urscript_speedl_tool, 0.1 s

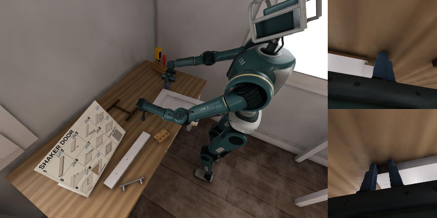R 41 903 1021, -17 91 -37, 91 0 -42, 24. L -83 903 758, 19 88 44, -91 -1 40, 0. Base. Camera 1719, 2 75 66, 100 -2 0

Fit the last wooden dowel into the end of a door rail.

speedl(in_tool([-0.021, 0.000, 0.010, 0.00, 0.00, 0.00]), a=5) # right
rq_move(200) # right
speedl(in_tool([-0.025, -0.001, 0.019, 0.00, 0.00, 0.00]), a=5) # left
rq_move(254) # left
set_base([0.000, 0.000, 0.00])
